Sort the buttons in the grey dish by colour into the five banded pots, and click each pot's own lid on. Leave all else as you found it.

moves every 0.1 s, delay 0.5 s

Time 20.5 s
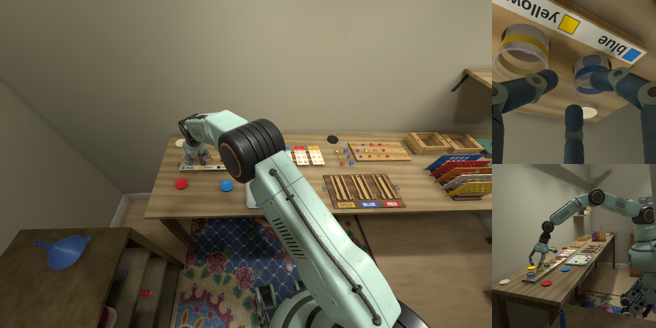C552 R443662389479594528402479497033t500475647i522512646m479512647e503564310

R556500478493506496500
R555500479493506496500
R555500479492506496500
R556501478492506496500
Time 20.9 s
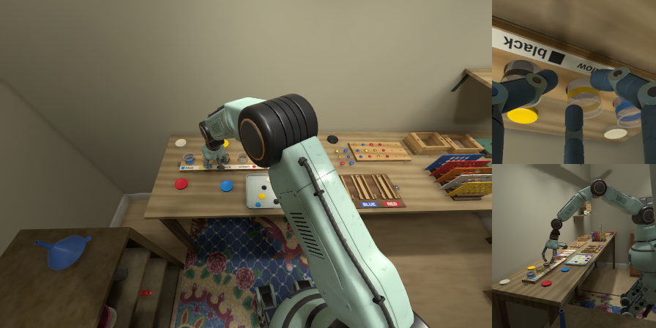C552 R466662380486597521402484508033t500475647i522512646m479512647e513549308

R553505479493506496500
R550511480494506496500
R539519485495505497500
R525524490496503497500
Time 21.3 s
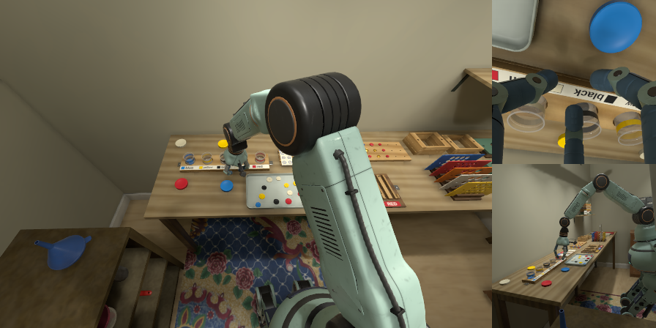C552 R490662370492599513402490519033t500475647i522512646m479512647e524540306

R513523495
R505517499
R501509500
hold
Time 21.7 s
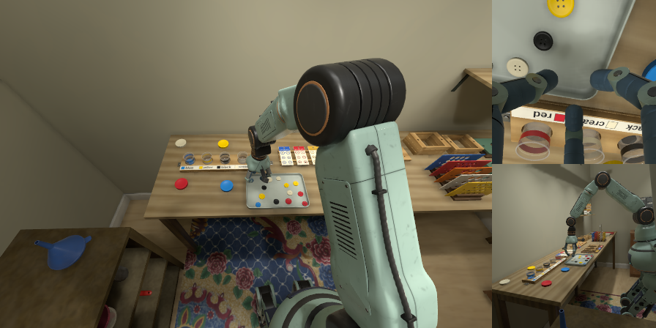C552 R513664361498600504404497528033t500475647i522512646m479512647e533535305

hold
hold
R501506501t500506500i496498500m504497500
R501511501
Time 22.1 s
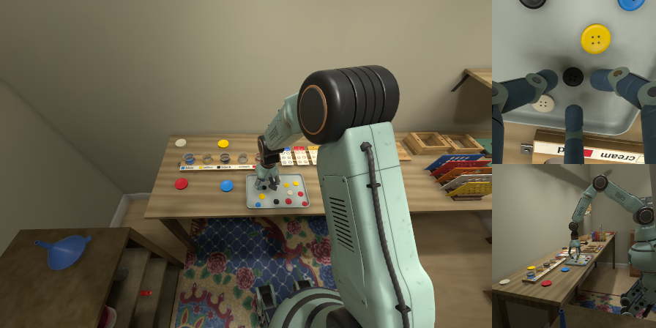C552 R521673358500600500405500531033t500475647i522512646m479512647e535540309

R500512501t500506500i496498500m505497500
R500510500t500506500i496498500m505498500
Rt500506500i496498500m505498500
R500502500t500505500i496498500m505497500
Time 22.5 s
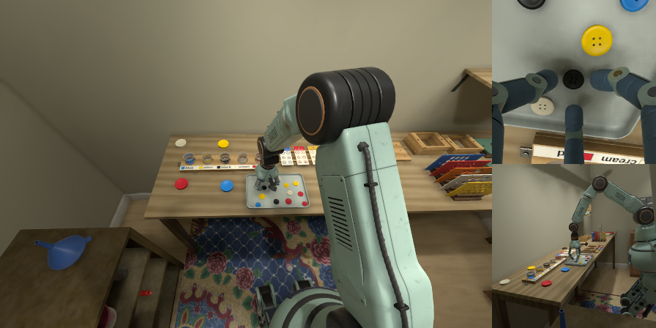C552 R521674358500600500405500531033t500475647i522512646m479512647e534540309

R500502500t500501500i499500500m501499500
Rt500504498i495497498m505497497
Rt500506497i493496496m507496496
hold
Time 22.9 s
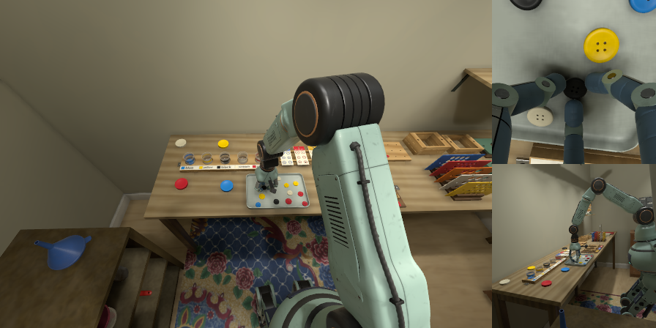C552 R521679358500600500405500531021t500483647i517510646m484509647e534543312

hold
R500501500i495497498
R500497499i495497498m505497497
R500490500t500503499i494497498m506496497
R498478501t500504498i493496497m507496497
R495469504t500505497i492496496m508496496
R484465513501500501500t500506497
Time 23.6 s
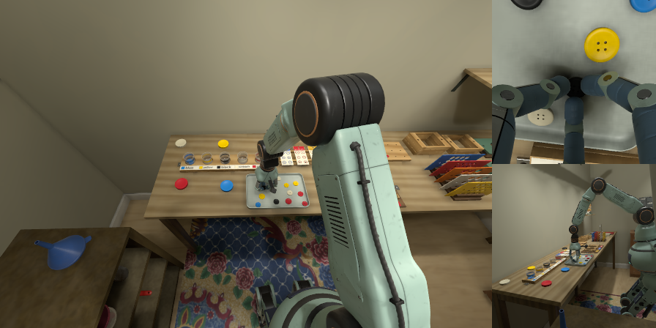C552 R521678358500600500405500531011t500488646i513508645m489507645e534543312

R472467522
R461479531501500501500
R455492537
R452499539501500501500
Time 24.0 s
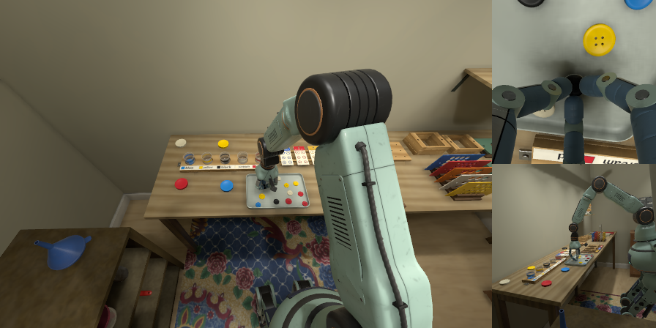C552 R521674358500600500405500531009t500489646i513507645m490506645e534540309

R452500539502500501500
R453500537502500501500
R455501536502500501500
R461503531502500501500
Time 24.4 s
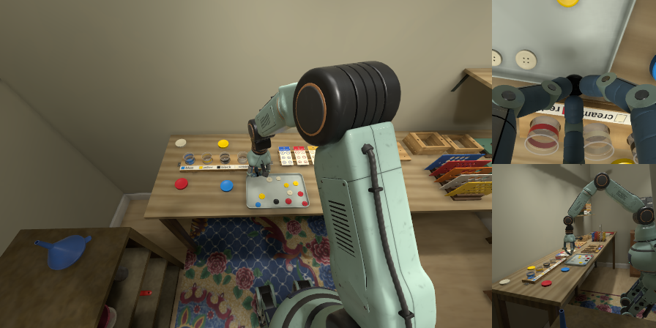C552 R510661367499600502405499531009t500489645i513507645m490506645e531538307

R469504525502500501500
R479507517
R488509510
R495506505501500501500
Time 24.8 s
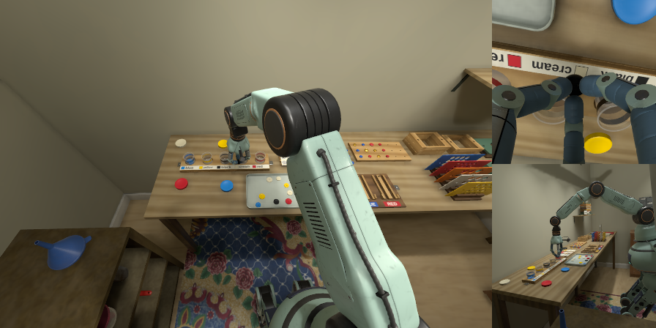C552 R489660384499600503405498531009t500489645i513507645m490506645e521553314

R499502502
hold
hold
R500499500t500504497i494496496m506497496
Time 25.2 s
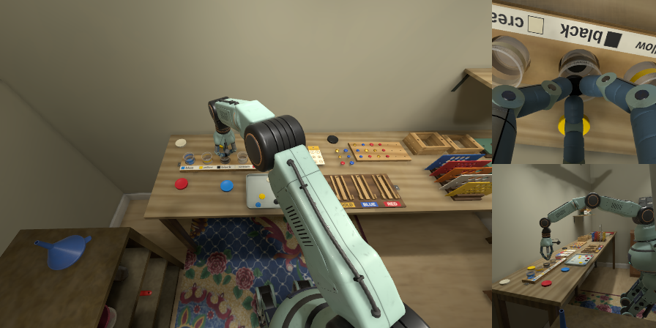C552 R475662395498600504405497531009t500489645i513507645m490506645e514570319

Rt500495500i501500499m498501499
R500499500t500486501i509505501m489506501
Rt500484502i511507502m486508502
Ri510506502
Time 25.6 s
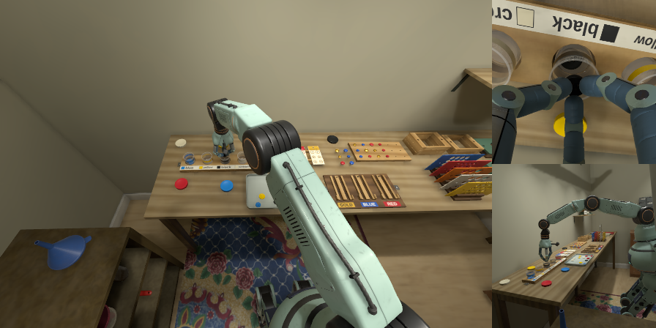C552 R474664396497600505405496531009t500489645i513507645m490506645e513573320

R501500499
R507497496500497500500
R516494492500493500500
R527495487500489499500
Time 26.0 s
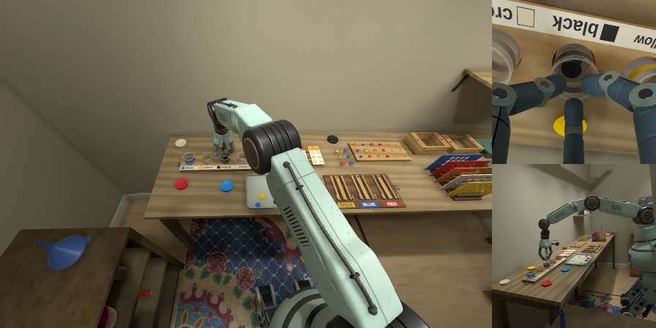C552 R474664396497600505405496531022t500480646i517509645m484509645e513572319

R537497481499484499500
R546499476499479499500
R553499472499476498500
R557500471498475498500
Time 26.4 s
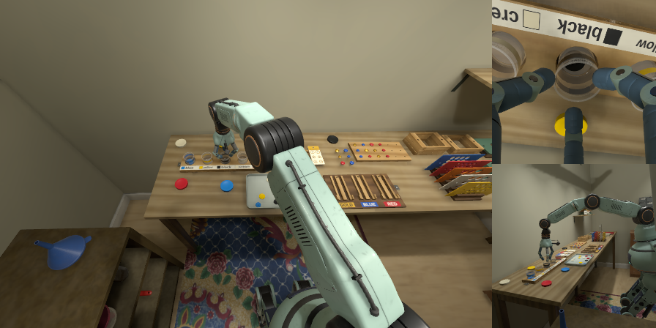C552 R476663395497600505404496528039t500472647i524514647m476514646e514570319

R557501470498474498500
R556506471498474498500
R551511473498476498500
R539518480499480498500
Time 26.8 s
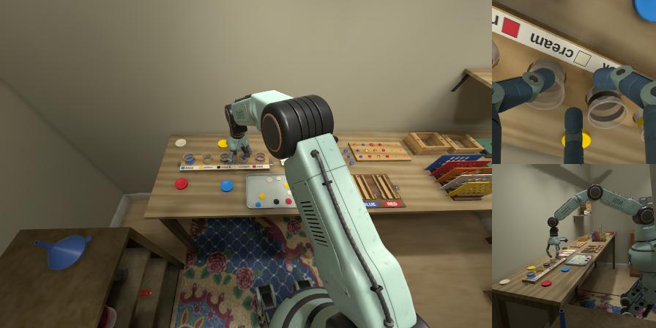C552 R493662386497600504400497501039t500472647i524514647m476514646e522555316

R526524486499484498500
R514523493499491498500
R505518497
R501510499500500500500
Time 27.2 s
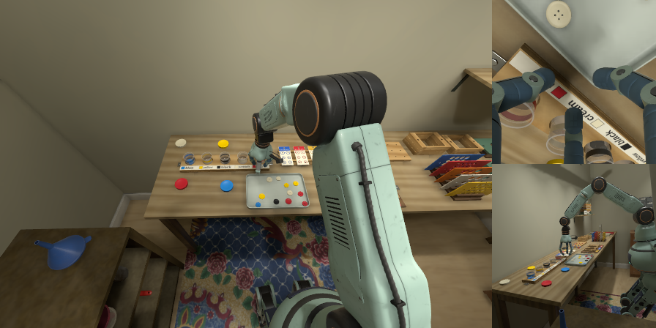C552 R517663373498600501407499464039t500472647i524514647m476514646e534542311

hold
hold
hold
R500506501t500506500i495498500m504498500
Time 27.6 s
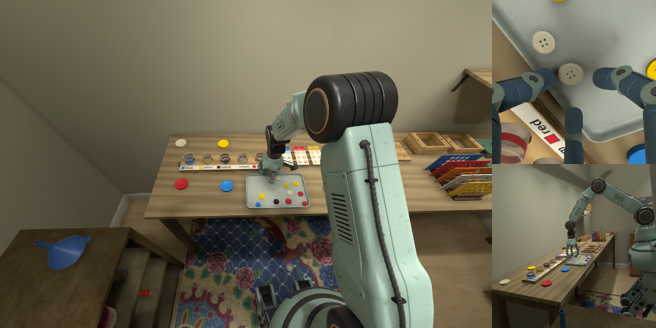C552 R527672368500600500415500447039t500472647i524514647m476514646e538543312

R501512502
R501512502t500506500i495497500m504498500
R500509501t500506500i495497500m504498500
R500505500t500506500i496497500m504498500
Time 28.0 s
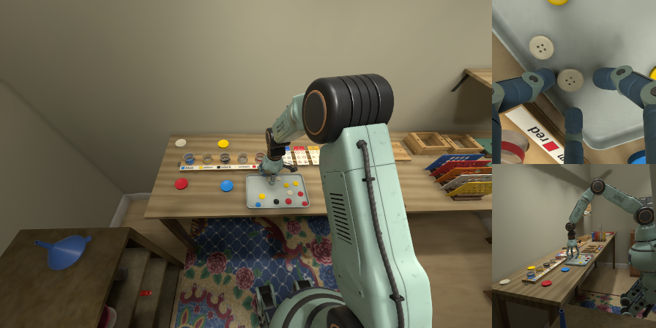C552 R528674368500600500415500447039t500472647i524514647m476514646e538544313

Rt500506500i496497500m504498500
Rt500503500i495497500m502499500
Rt500502499i497498499m503498499
Rt500505497i493496496m507495496
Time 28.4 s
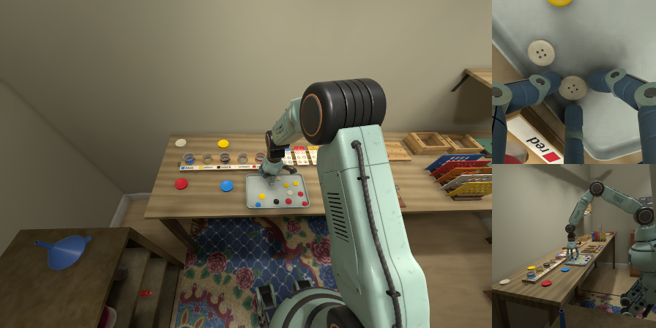C552 R528678368500600500415500447029t500479647i519511647m480512647e538547315

Rt500506497m508495496
Rm507496497
Ri495498498
Ri494497498m505497498
R500502500t500503499i494497497m506497497
R500497500t500504498i492496496m507496496
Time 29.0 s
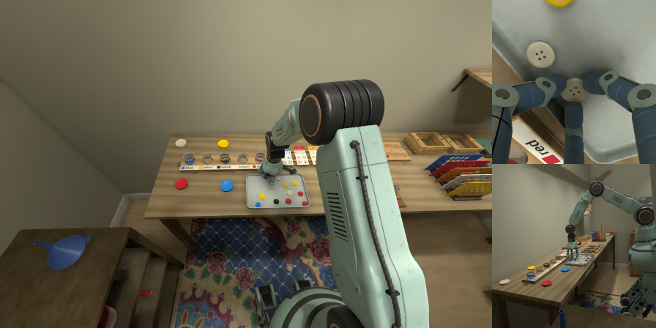C552 R528679369500600500415500447019t500484647i515508646m483510646e538547316

R500491500i491495496m508496496
R498480501
R496471503
R487466511
R477467520
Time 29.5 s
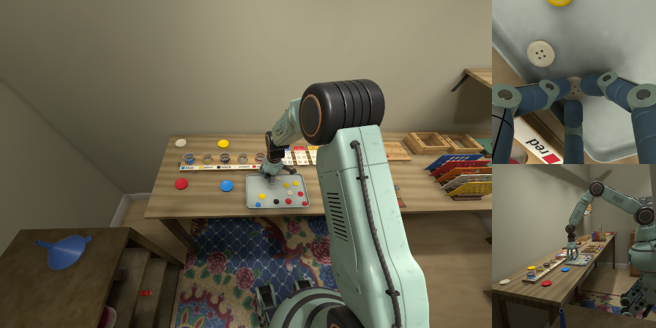C552 R528678369500600500415500447014t500488645i514507645m485508645e538547316

R467478529
R460490535
R457498537
R459500535
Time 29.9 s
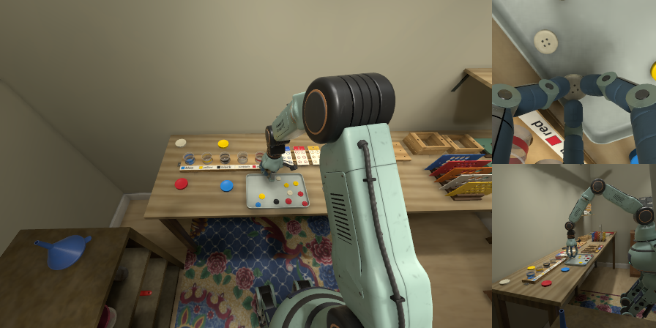C552 R527671369500600500415500447014t500487645i513507646m485508645e538543312

R465503530
R472505524
R482508516
R490510509
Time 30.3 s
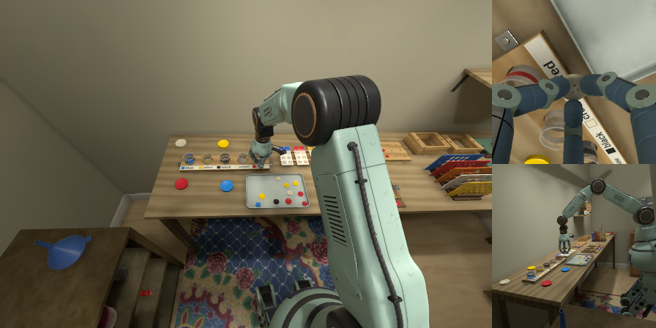C552 R514661381500600500415500447014t500487645i513507646m485508645e533546314

R496506504
R499502501
hold
hold
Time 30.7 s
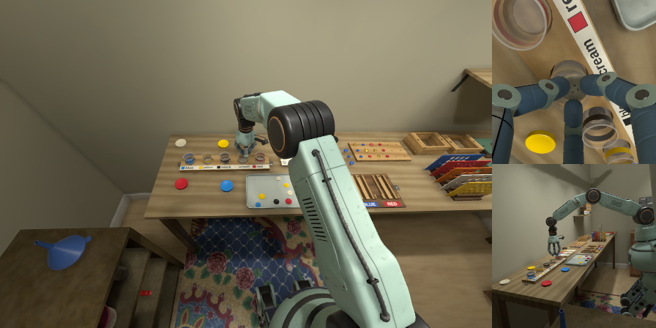C552 R498662394500600499415500447014t500487645i513507646m485508645e525562320

R500499500i492496495
R500498500t500501499i496498497m504498498
Rt500492501i504503500m497503501
Rt500487501i509506501m492506501
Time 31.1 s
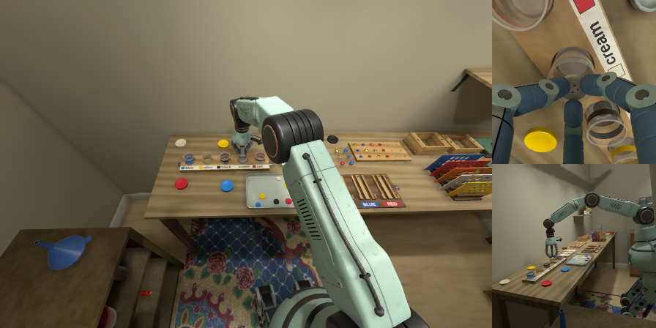C552 R495664396500600500415500447014t500487645i513507646m485508645e523567322

Rt500488502i510506502m491506502
R501500499t500493501
R503497494
R506494486
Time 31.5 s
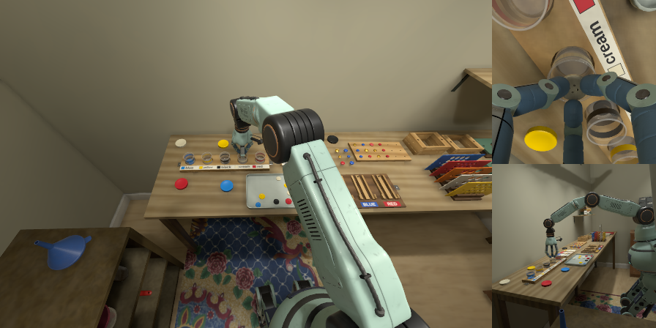C552 R495664396500600500415500447014t500486645i513507645m485508645e523566321

R511494476500501500500
R515496467500502500500
R519498457500502500500
R522499450499502500500
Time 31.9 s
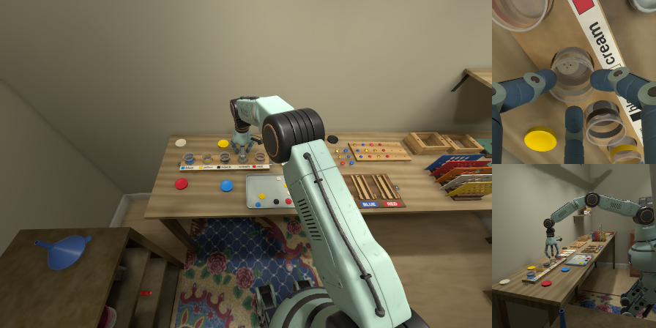C552 R496664396500600500415500447036t500473647i522513646m477513646e523566321

R524500447499503499500
R524502448499503499500
R523507449499502500500
R521512453499502500500
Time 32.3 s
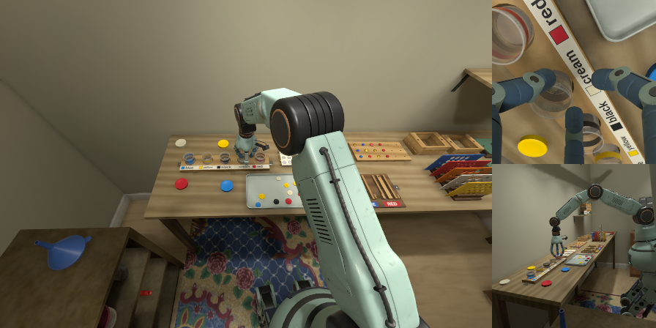C552 R501662384500600501414500449037t500473647i523513647m477514647e526554316

R517519464499502499500
R511524477499502499500
R505523488
R502517495
